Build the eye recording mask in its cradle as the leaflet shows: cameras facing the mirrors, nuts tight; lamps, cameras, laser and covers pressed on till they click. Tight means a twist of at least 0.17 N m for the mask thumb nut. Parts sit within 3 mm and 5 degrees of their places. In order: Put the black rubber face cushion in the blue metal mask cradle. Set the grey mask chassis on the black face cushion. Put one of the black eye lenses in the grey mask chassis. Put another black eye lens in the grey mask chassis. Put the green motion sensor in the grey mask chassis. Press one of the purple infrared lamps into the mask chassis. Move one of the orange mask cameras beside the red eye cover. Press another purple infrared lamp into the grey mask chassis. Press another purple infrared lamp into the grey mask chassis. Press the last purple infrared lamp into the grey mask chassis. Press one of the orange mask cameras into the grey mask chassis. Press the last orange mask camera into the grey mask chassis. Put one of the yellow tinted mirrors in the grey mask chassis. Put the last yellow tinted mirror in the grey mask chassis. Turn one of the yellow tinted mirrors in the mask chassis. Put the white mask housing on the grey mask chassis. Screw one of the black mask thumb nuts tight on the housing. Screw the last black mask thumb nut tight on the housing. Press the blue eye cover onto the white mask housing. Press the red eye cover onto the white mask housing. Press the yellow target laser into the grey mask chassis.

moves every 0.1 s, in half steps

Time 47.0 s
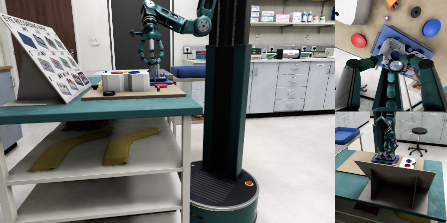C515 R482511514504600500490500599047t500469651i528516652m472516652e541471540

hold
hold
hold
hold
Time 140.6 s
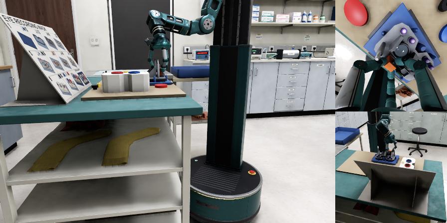C515 R491520520500600500457500590023t500480652i517510651m483510652e546467555

R500502500
hold
R500502500
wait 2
Rt500507497i491495495m510494495
Rt500499500i499500500m501500500
Ri501500500m499500500
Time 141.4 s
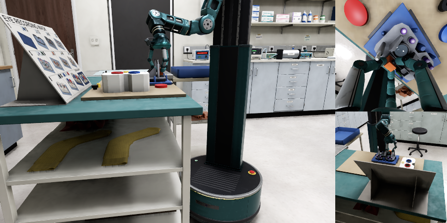C515 R491520520500600500457500590025t500479652i518510652m482511652e546467555

Rt500498500i501501500m499501500
Rt500498500i502501500m499501500
Rt500498500i502501500m498501500
Rt500498500i502501500
Rt500499500i502501500m498501500
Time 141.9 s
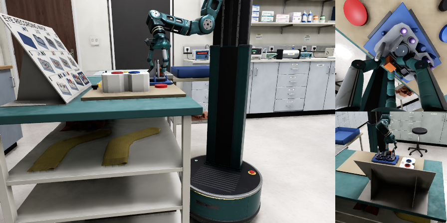C515 R491520520500600500457500590031t500476652i520512652m479512652e546467555

Rt500499500i502501500
Rt500499500
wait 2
R499476504500502500500
R495450509500506500500t500498500i502501500m498501500
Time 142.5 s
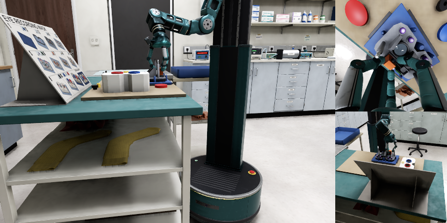C515 R491517520500600500458500591034t500475652i522513652m478513652e546467555

R486430526498516500500
R476422546496526503500
R470422557495530505500
R470430559495530507500
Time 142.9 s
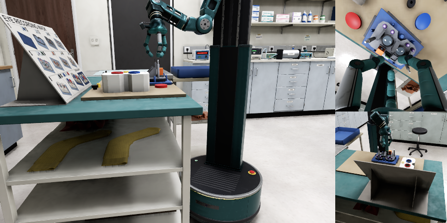C515 R486501529497600497475502597038t500473652i523514652m477514652e544467558

R468446561495530507500
R467460563495528505500
R463476568496528501500
R458488575499528496500
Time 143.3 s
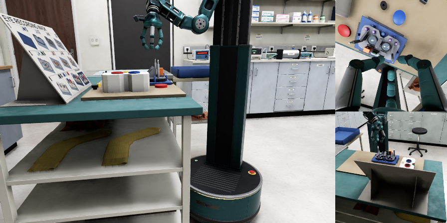C515 R479493543494600495496505600038t500473652i523514652m476514652e541466563

R455498583499530494500
R453500584499530494500
R462500572499526496500
R471500553500518500500
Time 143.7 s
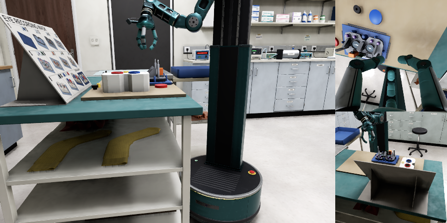C515 R470493559497600494515506599038t500473652i523514652m476514652e535463569

R486500528500510500500
hold
hold
hold
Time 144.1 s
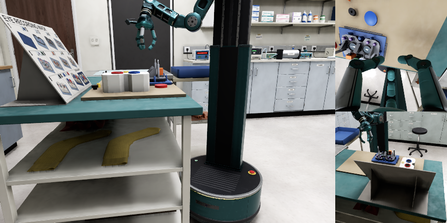C515 R469493561497600494518506598038t500473652i523514652m476514652e534462571

B504500503
B515500511
B531501521
R497502490 B545501530
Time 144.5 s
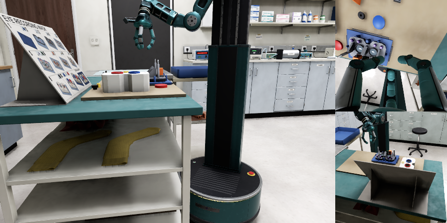C515 R467493550497600493513507599038t500473652i523514652m476514652e532462564

B554501534
B556501536
B551501535
B540501529
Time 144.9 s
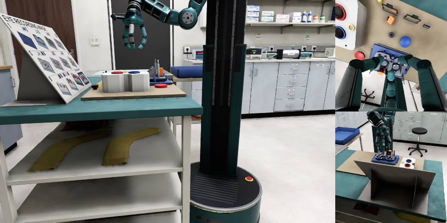C515 R460494515498600495503505600038t500473652i523514652m476514652e524462538

B524500518
hold
hold
hold
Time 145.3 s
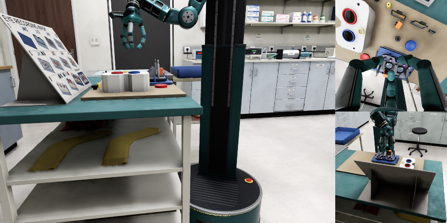C515 R461493511498600494501506600038t500473652i523514652m476514652e523462531

hold
hold
hold
hold
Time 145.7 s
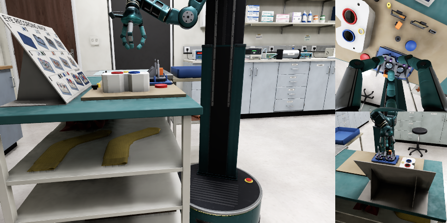C515 R460493510498600494501506600038t500473652i523514652m476514652e523462531

hold
hold
hold
hold
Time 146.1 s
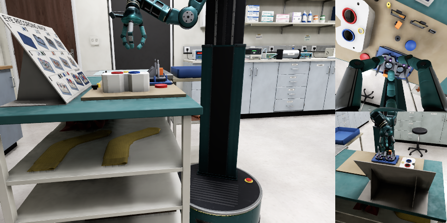C515 R461493511498600494501506600038t500473652i523514652m476514652e523462531

R500508498e500506500
R500522498e500522500
R500538500e500538500
R500548502e502546500
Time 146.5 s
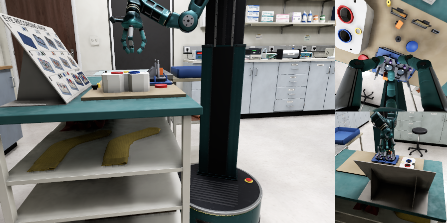C515 R461499511498600494501506600038t500473652i523514652m476514652e523466531

R500552500e504546499
R500550500e502544500
R500544498e500544500
R500542500e500544500
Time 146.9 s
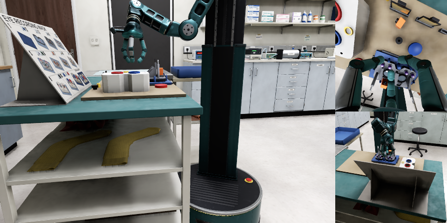C515 R461509511498600494501506600038t500473652i523514652m476514652e524476531

R500536500e498542500
R500522500e496534501
R500506500
hold
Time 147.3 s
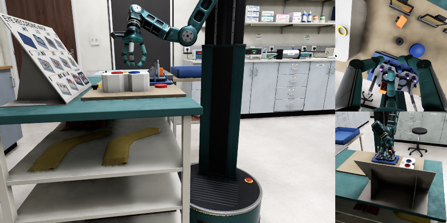C515 R460513511497600494501506600038t500473652i523514652m476514652e523483531

hold
hold
hold
R475506492
R445510484
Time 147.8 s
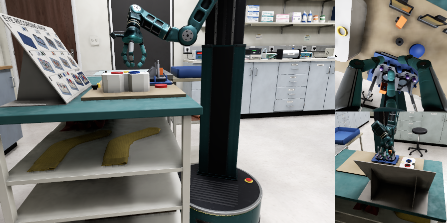C515 R459514510498600494501506600038t500473652i523514652m476514652e522482531

R414514476500498500500
R401516472
R413514474500498502500
R439510481
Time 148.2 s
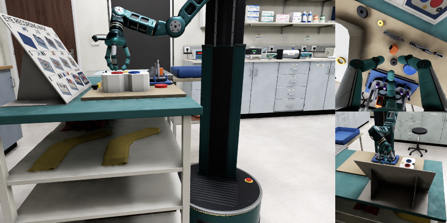C515 R441517505499600494500506600038t500473652i523514652m476514652e507471528

R468504490
hold
hold
R498522498498498502500
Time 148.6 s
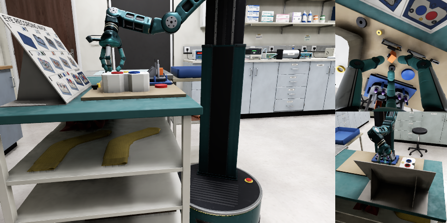C515 R437517504498600494500506600038t500473652i523514652m476514652e504468528

R493546497498496502500
R496548499
R498534498
R500518500
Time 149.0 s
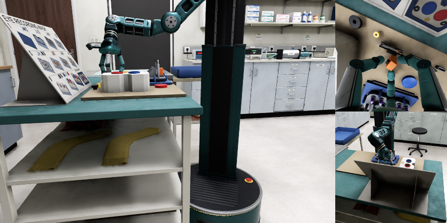C515 R436526504497600493498506600038t500473652i523514652m476514652e503468528

hold
hold
Rt500502500i498499500m502499500
R500502500t500507500i494496500m507496500
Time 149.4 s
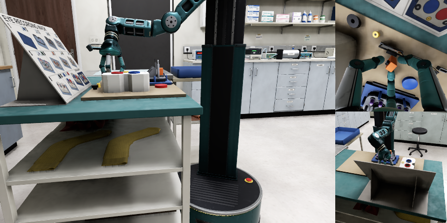C515 R436526504497600493498507600037t500473652i523513652m477514652e503468528

Rt500511500i491495500m510494500
Rt500501500i499499500m502499499
Rt500504498i493496497m507496496
Rt500509495i487493493m513492492
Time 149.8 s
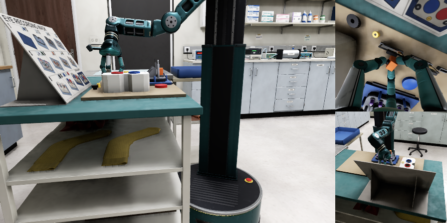C515 R436527504497600493498507600027t500478652i519511652m481511652e503468528

Rt500513494i484491491m517490491
hold
Ri485491492
hold
hold
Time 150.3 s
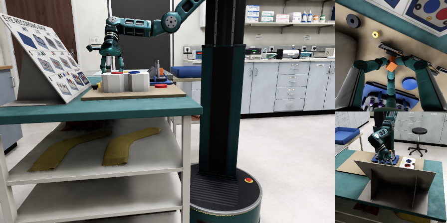C515 R436527504497600493498507600024t500481651i518510651m482510651e503468528

R507482503500506500500
R516462510500512500500
R533446519500526500500
R551436529500540500500t500512495i483490491m517490491
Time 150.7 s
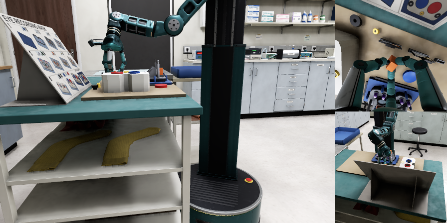C515 R439520506496600494508506600024t500481651i518510651m482510651e508472529

R568426539500552498500
R580422547498558498500
R591436554498562498500t500511495
R599454558498564498500
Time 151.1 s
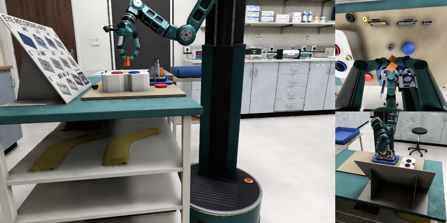C515 R455505515493600495546508589023t500481651i518510651m482510651e523483532

R606476563499564496500
R610494565499564496500
R608506563498564498500
R600516560498562498500
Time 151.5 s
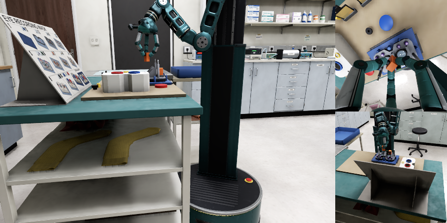C515 R477502528492600496580509559023t500481651i518510651m482510651e545490533

R577536545498558498500
R551554531500554498500
R525556517500540498500
R509546507500526500500
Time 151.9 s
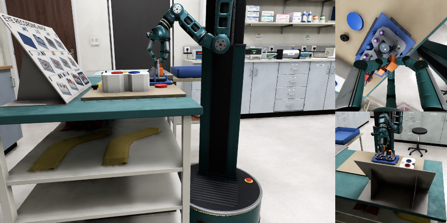C515 R489511535491600497596509526023t500481651i518510651m482510651e564493530

R500526502500514500500
R500510500
hold
hold
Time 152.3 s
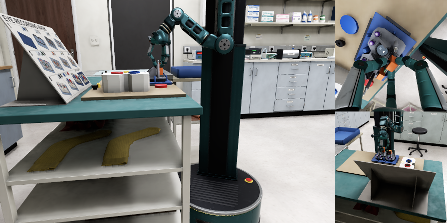C515 R489515535491600497598509519023t500481651i518510651m482510651e567493530

R500510500506500497500
R498520498510500497500
R498526498508500497500
R500524498
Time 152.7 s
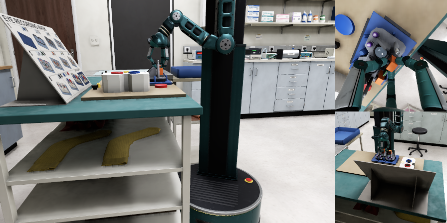C515 R489518535493600502598506520023t500481651i518510651m482510651e568493530

R502516500
hold
hold
hold
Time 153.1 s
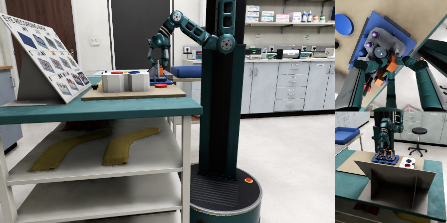C515 R489519535493600502598507520023t500481651i518510651m482510651e569492530

R500516500
R500522500
Ri482491491
Rt500505498i481491490m518491491
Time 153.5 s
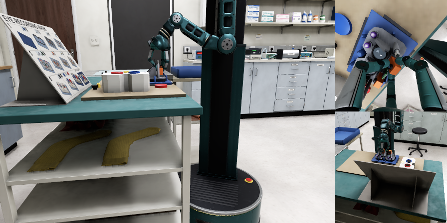C515 R489521535493600502598506520018t500488648i518510651m483510651e569492530

R500504500t500502499i481491490m518491491
R498498500t500501500i482492491m517492492
R498496500i482492491m517492492
R498496500i481493491m518493492
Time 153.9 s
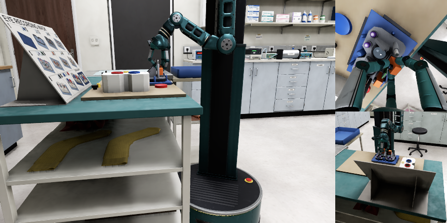C515 R489520535493600502598506520019t500487649i517510651m483510651e569492530

Ri481493490m518493492
Ri480493490m519493491
Ri480493490m519493491
Ri480494490m519493491
Rt500501499i485495493m515495494
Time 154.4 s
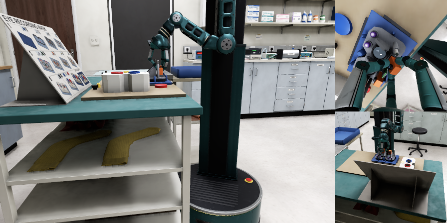C515 R489520535493600502598506520019t500487649i517510651m483510651e569492530

Rt500501500i495498498m505498498
Rt500499500i501500500m499500500
hold
Rt500497500i501501500m499501500
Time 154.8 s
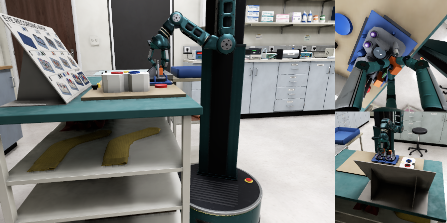C515 R489520535493600502598506520022t500487649i519511652m481511652e569492530

Rt500497500i501501500m498501500
Rt500497500i502501499
hold
R500498500t500497501i501501500
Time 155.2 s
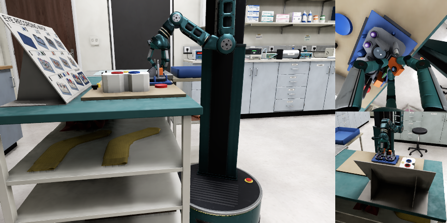C515 R489520535493600502598506520026t500483649i521512651m479512652e569492530

R500488500t500495502
R500476500t500494502i500500501m499501500
R500472500t500494502i500500501
R500476500t500496502m499501501
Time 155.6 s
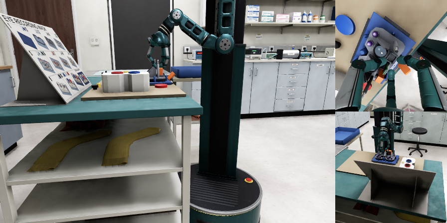C515 R489516535493600502598506520031t500478651i522512652m479512652e567493530

R500484500i501500501
Rt500498501
hold
Rt500503500i497499500m503498500
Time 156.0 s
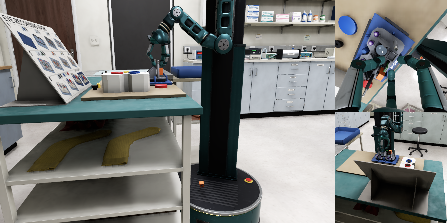C515 R489514535493600502598506520035t500475652i522513653m478513653e566493530

Rt500505500i495497500m505497500
Rt500505500
Rt500505500i495497500m505497500
Rt500505500i495497500m505497500
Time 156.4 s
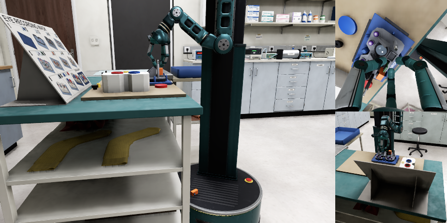C515 R489514535493600502598506520024t500480652i518510653m483510653e566493530

Rt500505500i495497500m505497500
Rt500505500i495497500m505497500
Rt500505500i495497500m505497500
Rt500505500i495497500m505497500
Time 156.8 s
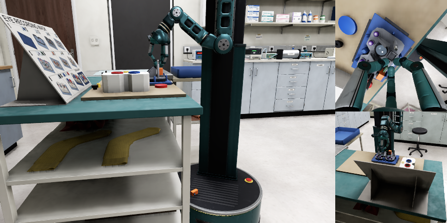C515 R489514535493600502598506520011t500486653i512507653m488507653e566493530

Rt500505500i495497500m505497500
Rt500505500i495497499m506497499
Rt500505500i494497499m505497499
R500502500i497498499m502499499
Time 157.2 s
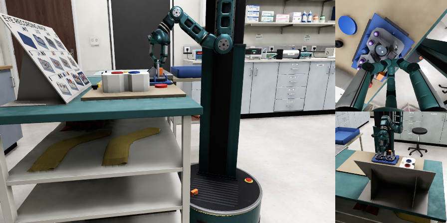C515 R489514535493600502598506520001t500491653i508504653m493504653e566493530

R500508500499498496500t500504498i494496497m506496497
R500514500499494492500t500505497i493496496m507496496
R500518502497492490500
R500518502497494492500
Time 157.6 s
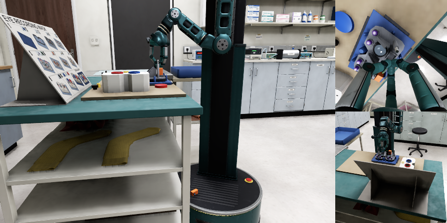C515 R489517535498600501597502523000t500492653i507504653m493504653e564493530

R500510502499496494500t500504498
R500502500500498498500
R500492498
R502484500
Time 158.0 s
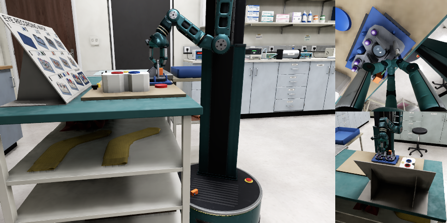C515 R489517535500600500597500525000t500492653i507504653m493504653e563493531

R500482500
R500484500
hold
hold
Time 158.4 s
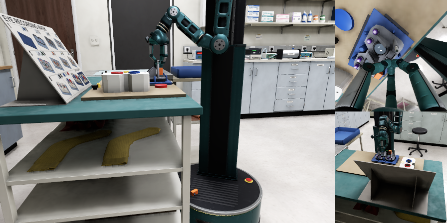C515 R489514535500600500597500525000t500492653i507504653m493504653e561493531

hold
R500498500
hold
R500508500
R500518500i494497497
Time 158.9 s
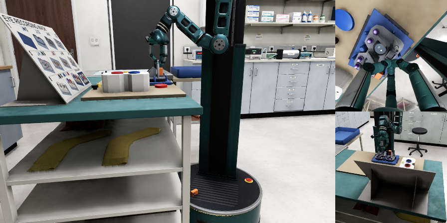C515 R489515535500600500597500525000t500492653i507504653m493504653e561493531

R500522500
R500520500
R500512500
hold
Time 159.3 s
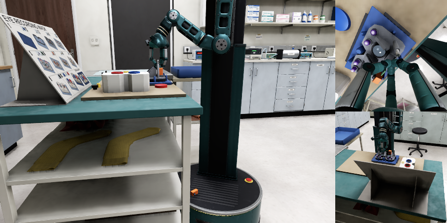C515 R489519535500600500597500525000t500492653i507504653m493504653e564493531

R500490500
R500480500
R500478500
R500482500
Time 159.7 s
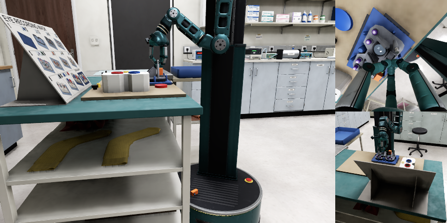C515 R489516535500600500597500525000t500492653i507504653m493504653e562493531

Rm506497497
hold
hold
R500478498
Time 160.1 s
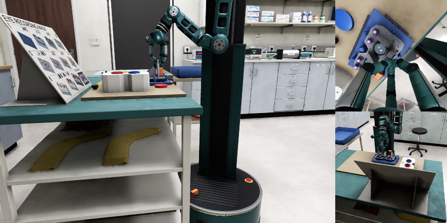C515 R489514535500600500597500525000t500492653i507504653m493504653e561493531

R499456494500496500500
R493448479500486500500
R486454462500476500500t500503498i495497497
R482460448500466500500t500497499i501500498m500500498
